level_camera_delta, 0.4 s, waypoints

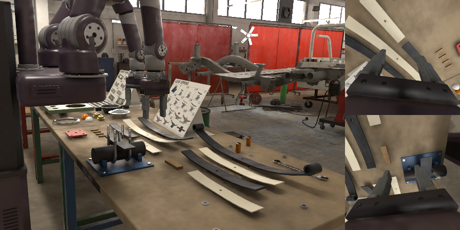R -60 217 1053, 0 100 0, -85 0 -53, 58. L -160 236 1376, -2 100 0, -94 -1 35, 79. Base. Camera 425, 0 20 98, 100 -2 0

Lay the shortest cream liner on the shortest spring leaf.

R569477421499500499500 L519544466500463500495 B500500500
